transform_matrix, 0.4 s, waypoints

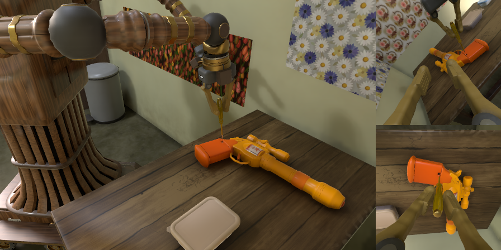R 615 -132 160, 13 -2 -99, 88 46 11, 12. L 616 58 204, 35 -90 -24, -88 -23 -41, 28. Camera 570 -762 521, -6 83 -55, 100 6 -1
right matrix: -0.451 0.883 0.127 0.615 0.889 0.457 -0.017 -0.132 -0.074 0.105 -0.992 0.160; gripper: 0.012
left matrix: -0.310 -0.884 0.351 0.616 -0.359 -0.233 -0.904 0.058 0.881 -0.406 -0.245 0.204; gripper: 0.028

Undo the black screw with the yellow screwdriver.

right matrix: 0.398 0.909 0.120 0.613 0.916 -0.400 -0.011 -0.131 0.038 0.115 -0.993 0.162; gripper: 0.000
left matrix: -0.310 -0.884 0.350 0.616 -0.359 -0.232 -0.904 0.058 0.880 -0.406 -0.245 0.204
